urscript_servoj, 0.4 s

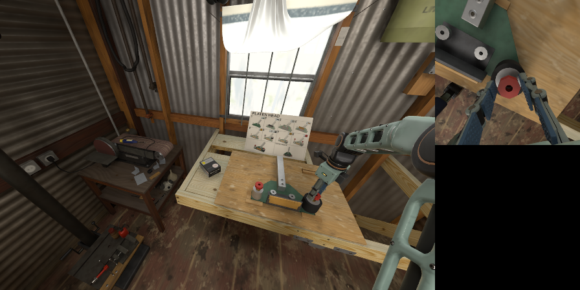R joints 6 35 10 91 -6 53 127, 573 19 129, 2 2 -100, 86 -51 1, 45. Torso joints 412. Base. Camera -6 182 688, 69 43 -58, 53 -85 0
servoj([0.1046, 0.6140, 0.1784, 1.5888, -0.1007, 0.9268, 2.2112])
rq_move(172)
set_torso([0.412])
set_base([0.000, 0.000, 0.0000])

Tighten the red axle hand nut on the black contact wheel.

servoj([0.2413, 0.6373, 0.3739, 1.5863, -0.2521, 0.9469, 1.4876])
set_base([0.000, 0.000, -0.0002])
